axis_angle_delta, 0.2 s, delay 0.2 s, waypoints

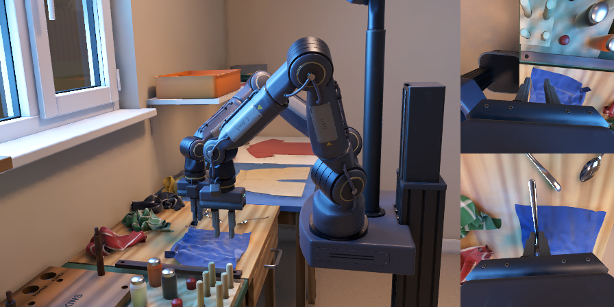R 501 59 831, 0 0 -100, -100 0 0, 6. L 348 291 882, 0 0 -100, 100 0 0, 28. Base. Camera 41 1355 1353, 25 -94 -23, -97 -25 -4

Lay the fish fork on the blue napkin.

right position: -2.7 5.6 -1.2; rotation: 0.56 0.34 0.76 0.7; gripper: 0.3
left position: 0.0 0.0 0.0; rotation: 0.12 -0.99 0.06 0.8
base: 0.0 0.0 0.0
